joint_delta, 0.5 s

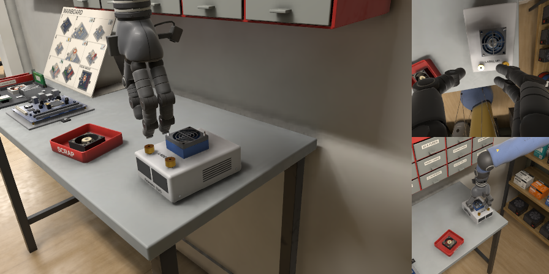R joints -25 130 12 120 -56 21 -92, 612 -501 896, 1 0 -100, -62 -78 0, 64, tips 0 -44 176, 15 42 178, -15 42 178. Torso joints 537. Base. Camera 96 -845 1140, 83 36 -43, 38 -92 -5

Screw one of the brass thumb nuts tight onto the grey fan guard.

R503507493504511502405501t500500500i500500500m500500500 B500500500
